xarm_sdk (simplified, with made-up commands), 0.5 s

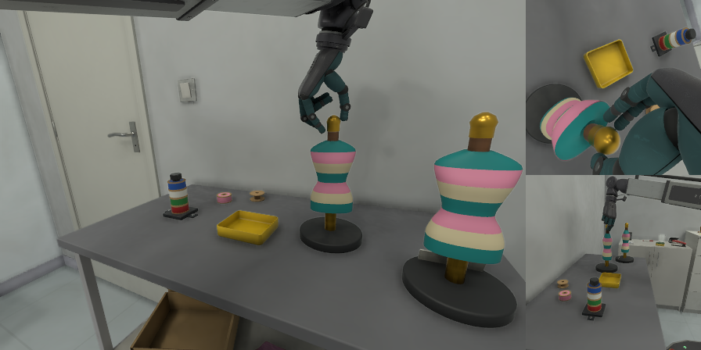R 671 -221 1072, 33 -34 -88, -28 85 -44, 35, tips 15 22 122, 23 73 123, 6 72 123, -9 31 79, -18 32 70. Base. Camera 140 -317 1094, 87 43 -25, 43 -90 -4
arm.set_servo_cartesian([670.7, -221.4, 1071.9, -153.6, 11.0, -156.3])
arm.set_gripper_position(324)
arm.move_thumb(14.8, 22.1, 122.0)
arm.move_index(23.3, 72.7, 122.8)
arm.move_middle(6.4, 72.5, 122.6)
arm.move_ring(-8.7, 31.5, 78.6)
arm.move_little(-17.8, 31.9, 70.2)
base.move(0.0, 0.0, 0.0)

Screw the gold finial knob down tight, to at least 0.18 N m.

arm.set_servo_cartesian([668.1, -223.9, 1071.8, -154.2, 10.7, -124.1])
arm.move_thumb(15.0, 21.9, 122.0)
arm.move_index(23.3, 72.6, 122.9)
arm.move_ring(-8.7, 30.8, 77.9)
arm.move_little(-17.6, 32.1, 71.0)
base.move(0.2, -0.1, 0.0)
